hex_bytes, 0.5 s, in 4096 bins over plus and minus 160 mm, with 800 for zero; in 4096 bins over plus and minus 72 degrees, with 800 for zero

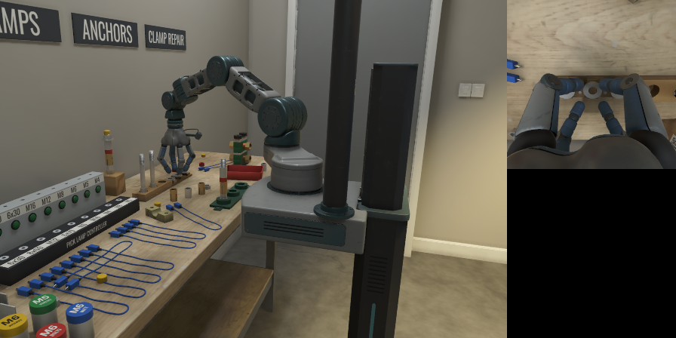R -291 405 1523, 1 100 0, -89 1 -45, 44, tips 0 -32 158, 31 0 157, 0 32 158, -31 0 158. Base. Camera 452, 0 26 97, 100 -1 0

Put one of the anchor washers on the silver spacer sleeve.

8097F9862800800800B96800800800800800800800800800800800800800800800
